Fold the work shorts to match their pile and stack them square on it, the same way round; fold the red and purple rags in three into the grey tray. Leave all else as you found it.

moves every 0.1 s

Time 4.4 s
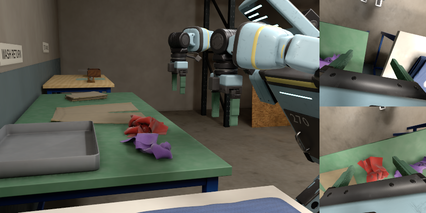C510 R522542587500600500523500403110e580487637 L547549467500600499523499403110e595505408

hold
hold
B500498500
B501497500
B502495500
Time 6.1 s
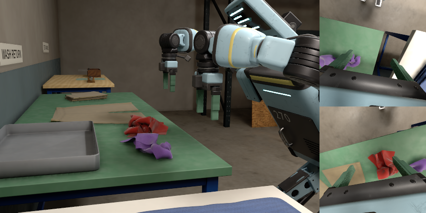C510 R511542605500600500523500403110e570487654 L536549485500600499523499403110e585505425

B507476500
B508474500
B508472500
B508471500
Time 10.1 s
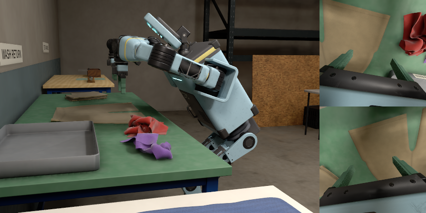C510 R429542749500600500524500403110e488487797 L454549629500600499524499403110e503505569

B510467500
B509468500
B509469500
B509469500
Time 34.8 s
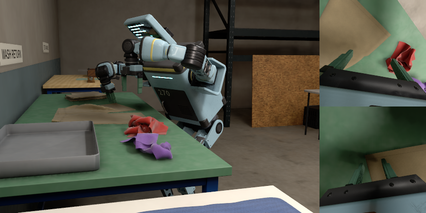C510 R424581765527594521560500420050e423529829 L467549628501600500568499427110e538505600

R501503501
hold
R500502500
R501503501
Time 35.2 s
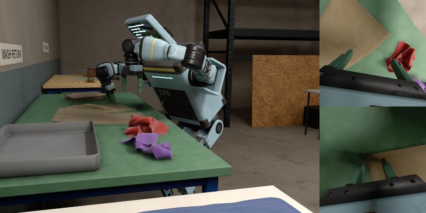C510 R424582765527594521560500420050e423529829 L467549628501600500568499427110e538505600

R501503501
R501502501
R500502500
R500502500
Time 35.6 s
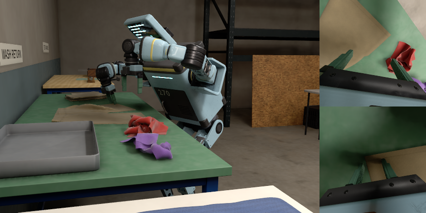C510 R424583766527594521560500420050e424529830 L467549628501600500568499427110e538505600

R501503500
R501502500499500500493
R502501499
R502501498500500500493
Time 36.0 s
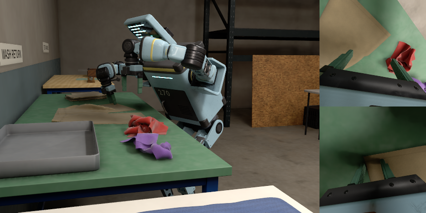C510 R425584765527594520560499420043e424529830 L467549628500600500568499427110e538505600

R502501497
R502502497501500500492
R503502497
R503502498500500500493
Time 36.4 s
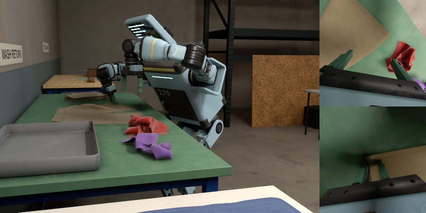C510 R426584764527594521560500420028e423529829 L467549628501600500568499427110e538505600

R503502497
R502502498500500500493
R503502497
R503502497501500500494
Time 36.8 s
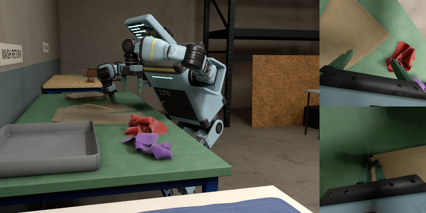C510 R427584763527594520560499420015e422529828 L467549628501600500568499427110e538505600

R503502497
R502503497500500500494
R503503497500500500494
R503502498
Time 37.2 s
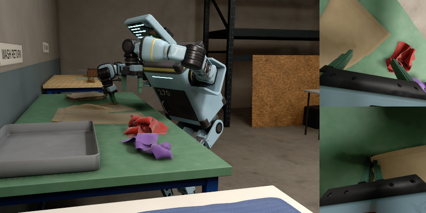C510 R428584762527594521560500420008e421530827 L467549628500600500568499427110e538505600

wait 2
R500502500
hold
R500502500500500500490
hold
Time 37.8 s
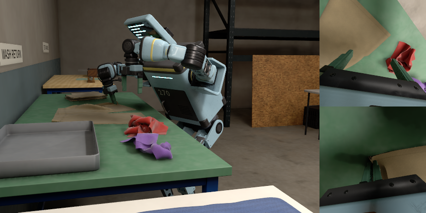C510 R428584761527594521561500420004e420530827 L467549628501600500568499427110e538505600

hold
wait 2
R502498501501501497500
R504493503503503495500
R505489504504504495500
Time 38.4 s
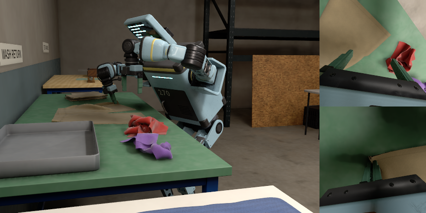C510 R429582762531593522559499419004e420530826 L467549628501600500568499427110e538505600

R507489504504504495500
R508492503504504495500
R508495502504504494500
R509498502503504494500
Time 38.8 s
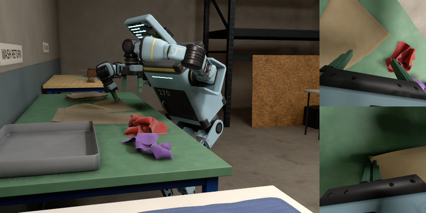C510 R432579763539589525554500416003e420530826 L467549628501600500568499427110e538505600

R510500503503505494500
R512501503503505494500
R513501502503505494500
R514501502503504494500
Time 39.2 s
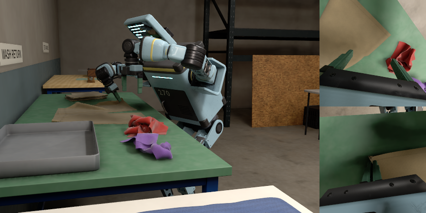C510 R436579764547584525549499413003e420530826 L467549628501600500568499427110e538505600

R515501503503505494500
R515501503503505494500
R514502503503505493500
R513502502503505493500
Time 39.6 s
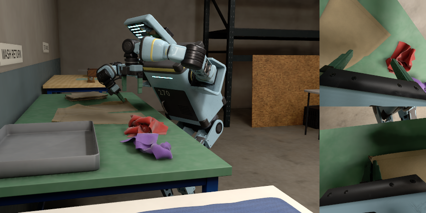C510 R443580765558578525542499409003e421530827 L467549628501600500568499427110e538505600

R513501502503505494500
R513501502503504494500
R511502502502504494500
R509502502503505494500
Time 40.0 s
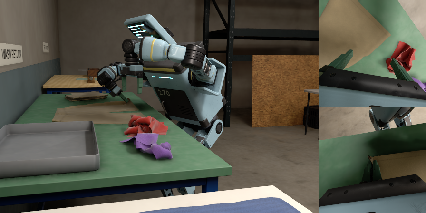C510 R448580766565572525536499407003e422530828 L467549628501600500568499427110e538505600

R507501501503505495500
R504501500502503497500
hold
hold
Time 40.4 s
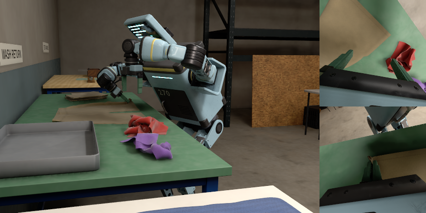C510 R450580766571567523531500405003e422530828 L467549628501600500568499427110e538505600

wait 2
R500500504500500500510
R499500507500500500524
R498500509
R498500508500500500520
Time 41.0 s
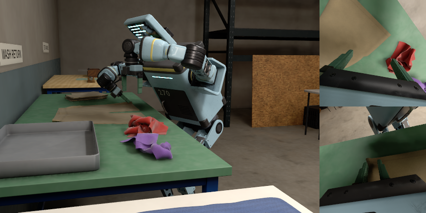C510 R450580769571567523531500405027e424529830 L467549628501600500568499427110e538505600

R497499508
R497499507500500500509
R497498504499500501500
R496496501499500502500
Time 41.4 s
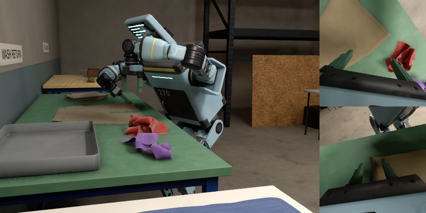C510 R448580771570567522531500405050e427527832 L467549628501600500568499427110e538505600

R492491499499499504500
R487485497499499505500
R482479495498500505500
R478476494498500505500
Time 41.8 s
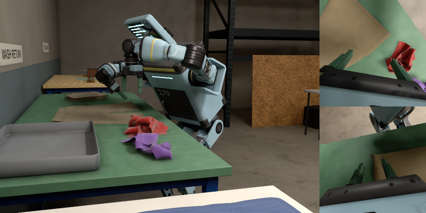C510 R444575771566572522531500405050e427527832 L467549628501600500568499427110e538505600

R475476494498500505500
R474477494498500505500
R475482493498500506500
R477487493498500506500 L500500500500501500495
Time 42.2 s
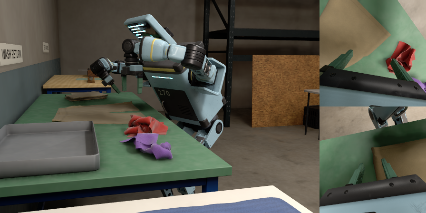C510 R434565768560577519531499405050e424527830 L467549628501600500568499427110e538505600

R477491490498501507500 L501501500500503500500
R476493486498501509500 L502501500500504500493
R476494482498501509500 L503502500500504500500
R476494478498501509500 L503503499500504500496
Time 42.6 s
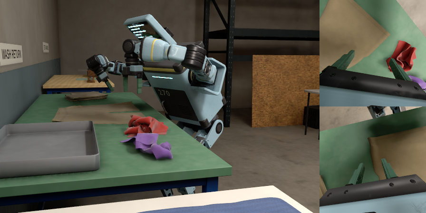C510 R423561763551584516530500405050e419529825 L468549628501600500565499424101e539506600

R476494474497502509500 L504503499500504500500
R477495471497502510500 L505503499500504500497
R477495468497501510500e480501474 L506504500500504500500
R477496466498501509500e481499472 L506504500500504500496
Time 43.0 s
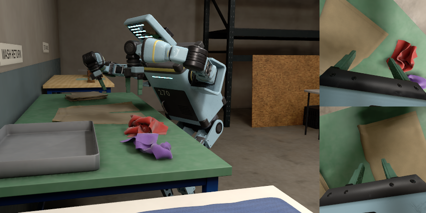C510 R412558750538592511528500404050e411530815 L470551628501600500560499420094e541507599

R478496464497501509500 L506505499500504500500
R479497463497501509500 L506505499500504500496
R480497463497502509500 L506505500500504500500
R481497462497502510500 L506505500500504500497
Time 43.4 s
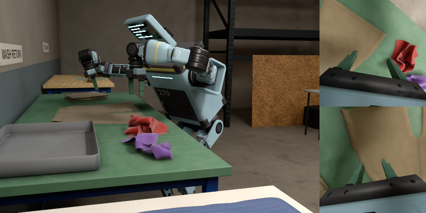C510 R402557734526596507526500403050e403530801 L473553628500600500555499416086e543508598

R483498462497501510500e489491470 L506506500500504500500
R484498463497501509500e491486472 L506505499500503501496
R486499465497501509500e493489474 L506505500500504501500
R488500466498501509500e494492474 L506504500500504500497
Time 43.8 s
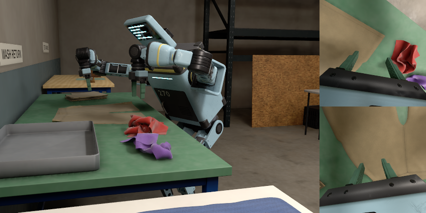C510 R395556718513599503524500403050e399527789 L475555628500600500550500413079e545511597

R489500465498501508500e495490473 L505504500500504500500
R490502464498501506500e496489472 L505506500500503500496
R491503462498501506500 L505506499500503500500
R492503460498501506500 L505505499500504500497
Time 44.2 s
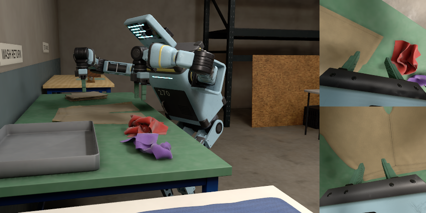C510 R391556705504600501523500403050e397522776 L477557628500600500546500411072e548511596

R493504459499501506500 L505506500500504499500
R493504457499501506500 L505506500500503500497
R494505456498501506500 L505506500500503500500
R495506456498501506500 L506505500500504500497
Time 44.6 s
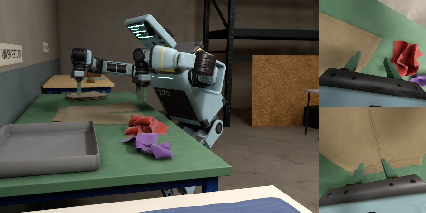C510 R388558684494600499521500402050e397522759 L480560628500600500541500409066e549513595

R496507456498501506500 L505506500500504500500
R496507456499501507500e509497461 L505507500500503500496
R496507457499501507500e511496462 L505507500500503500500e506502498
R497506459498501506500e512499463 L505506500500504500497
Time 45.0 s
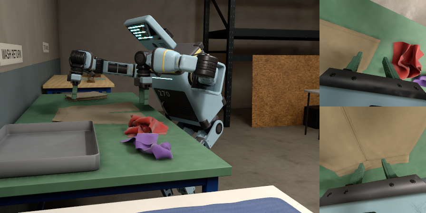C510 R386561666485599498519501402050e401521742 L482563628500600500536500407059e551515595

R498507461498501506500e514499466 L504505500500504500500e505500499
R498510464499501506500 L504508500500503499497
R498506466498501506500 L502506499500503500500
R499510470498501506500 L503509500501504500497
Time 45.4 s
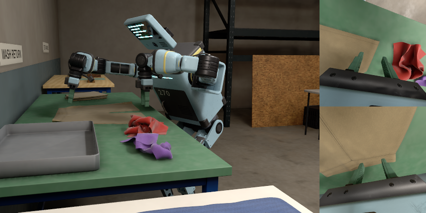C510 R385564651478597497518501402050e407522727 L484565628500600500531499405053e553516594

R499508474498501506500 L502507500500504500500
R499508477499500506500 L502508501500503500500
R500509480499500504500 L501509501500503500500
R500511482499501502500 L501510500500503500500
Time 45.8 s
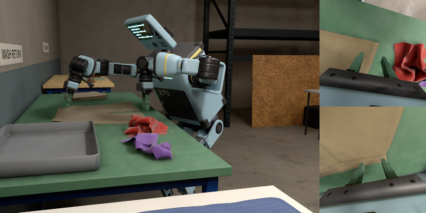C510 R385568639470595495517500401050e413523718 L485569628500600500525500403050e554518594

R499513484 L501511500
R500514484500500501500 L501512500500502500500
R501513486500500502500 L500512500500502500500
R501512488 L500510500500502500500
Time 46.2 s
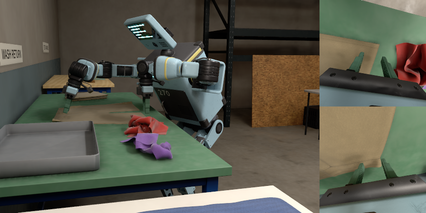C510 R384573633469595495516500401050e419526710 L485573628500600500523500403050e554520593

R500511492500501501500 L500509500500502500500
R500508494499501501500 L500507500500502500500
R500504496 L500504500
hold
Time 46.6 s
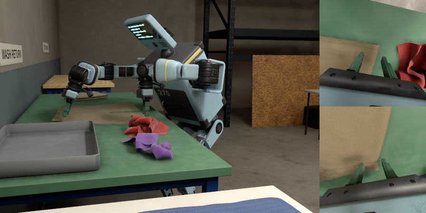C510 R384577630467594495515500401050e422528707 L485577628500600500520500402050e554522593

hold
hold
R500503500 L501502500
R500505499 L501505500500501501500
R501506497501500501500 L501507500
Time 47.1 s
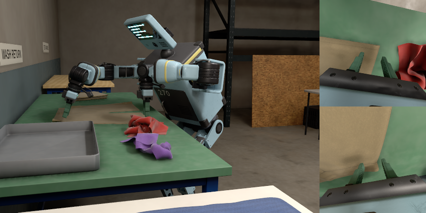C510 R385578630467594495515500401050e423529707 L485578628500600500519500402050e554523593

R501505497 L501507500
R501505497 L502507500
R500505498 L501506500
L500504500
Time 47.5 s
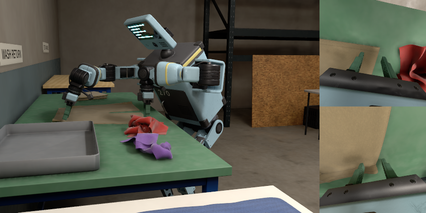C510 R385580628466594496515501401050e425530705 L486581628499600500519500402050e555524593

R500501500500501500500
L500500500
R501500500500500500500
hold
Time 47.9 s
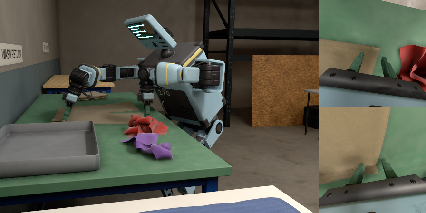C510 R385581628466594496514501401050e425530705 L486581628499600500519500402050e555524593

hold
hold
R499501500 L500501500
R499503500 L500502500
R499504499 L500503500
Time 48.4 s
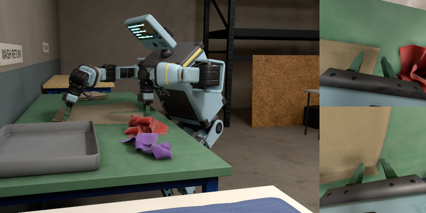C510 R385581628466594496514501401050e425531705 L486582628499600500519500402050e555524593

R499503499 L500504500
R499503500 L500504500
R499503500 L500503500
R499503500 L500503500
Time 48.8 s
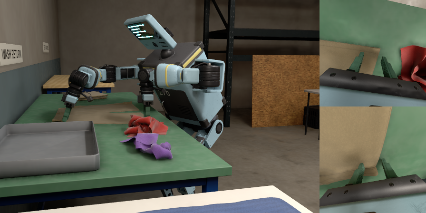C510 R384583628466594496514501401050e426531704 L486583628499600500519500402050e555525593

R499503500 L500503500
R499504500 L500503500
R499503500 L500503500
R499503499 L500503500
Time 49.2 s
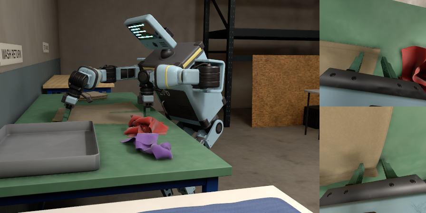C510 R384584628466594496514501401050e426532704 L486584628499600500519500402050e555526593

R498504500 L500503500
L500503500
R499503500500500500493 L499503500500500500492
R499503501 L499502501
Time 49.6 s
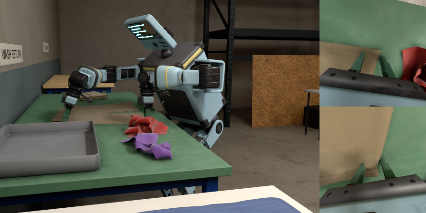C510 R384584628466594496514501401043e426532704 L486586628499600500519500402042e555527593

R499503502499500500490 L499501502500500500490
R499503503 L499500503
R499503503499500500493 L499501504500500500493
R498504504 L499502504
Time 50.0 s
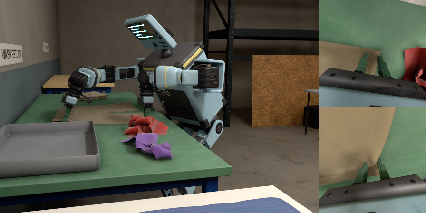C510 R384584630465594495514500401028e424532706 L485586629499600500519500402029e554527593

R499504504500500499492 L499503503500500500493
R498504504 L499503503
R499504503500500500493 L499503504500500500492
R499504504 L499503504
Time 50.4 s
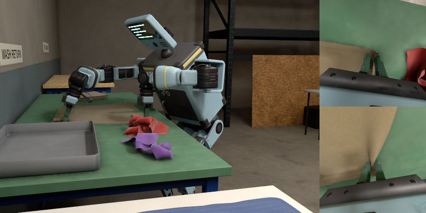C510 R383584631466594496514500401014e422532708 L485586631499600500519500402015e553527593

R499504504500500500494 L499503504500500499494
R498504504 L499503504
R498504504500500499495 L499503504
R498504505500500499495 L500503503
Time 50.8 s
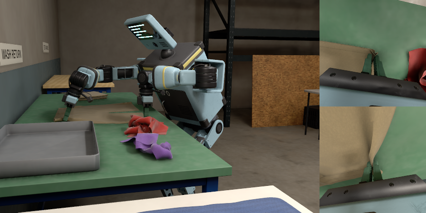C510 R383584633466594495514500401005e420532710 L485586632500600499519500402009e551527593

R498504504 L500503503
hold
L500504502
hold
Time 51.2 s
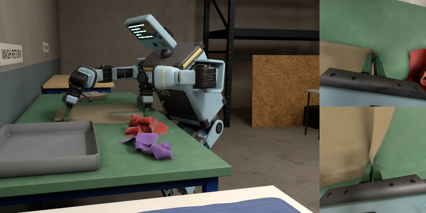C510 R383584633466594495514500401005e418532711 L485586633499600499519499402009e551527593

L500503501
L500503500
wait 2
R499501502500500500500 L499497501
R499497502499499500500 L499489502499499499500
R499493502498499500500 L498482503498498499500
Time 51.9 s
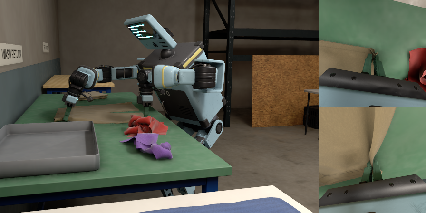C510 R383583634466594494515499401005e417532712 L484584633500600499520499402009e550526593

R500490502498499499500 L498478504497499499500
R500489502498499499500 L497477505498499499500
R500490501498499500500 L497476505498499499500
R499490502497499500500 L497477506498499499500
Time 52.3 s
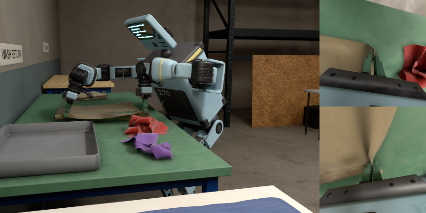C510 R383579634467594491516496401004e415530715 L483574635501600496521495402009e546520595

R500490502497499499490 L498478507498499499500
R499490502497499499500 L498479509498499498500e489483506
R499491502497499499500 L497479510497499498500
R499492503496499499500 L496479511497500498500
